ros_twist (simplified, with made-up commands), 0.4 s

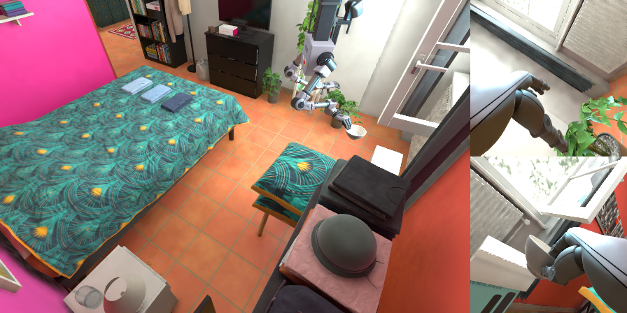R 275 -448 303, 41 -58 -70, 43 -56 71, 0, tips 15 36 124, 21 51 125, 5 50 123, -11 55 121, -33 70 109. L 334 254 233, 59 39 -71, -78 5 -62, 96, tips 15 12 123, 26 -105 124, 5 -106 125, -16 -106 122, -40 -102 103. Base. Camera -548 -1964 1531, -4 69 -73, 100 5 -1

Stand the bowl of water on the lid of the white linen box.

right_twist: {linear: {x: 0.000, y: 0.000, z: 0.000}, angular: {x: 0.00, y: 0.00, z: 0.00}}
right_gripper: {position: 0.000}
right_thumb: {thumb_x: 0.000, thumb_y: 0.000, thumb_z: 0.000}
right_index: {index_x: 0.000, index_y: 0.000, index_z: 0.000}
right_middle: {middle_x: 0.000, middle_y: 0.000, middle_z: 0.000}
right_ring: {ring_x: 0.000, ring_y: 0.000, ring_z: 0.000}
right_little: {little_x: 0.000, little_y: 0.000, little_z: 0.000}
left_twist: {linear: {x: 0.000, y: 0.000, z: 0.000}, angular: {x: 0.00, y: 0.00, z: 0.00}}
left_gripper: {position: 0.096}
left_thumb: {thumb_x: 0.000, thumb_y: 0.000, thumb_z: 0.000}
left_index: {index_x: 0.000, index_y: 0.000, index_z: 0.000}
left_middle: {middle_x: 0.000, middle_y: 0.000, middle_z: 0.000}
left_ring: {ring_x: 0.000, ring_y: 0.000, ring_z: 0.000}
left_little: {little_x: 0.000, little_y: 0.000, little_z: 0.000}
cmd_vel: {linear: {x: 0.117, y: -0.030}, angular: {z: -0.009}}
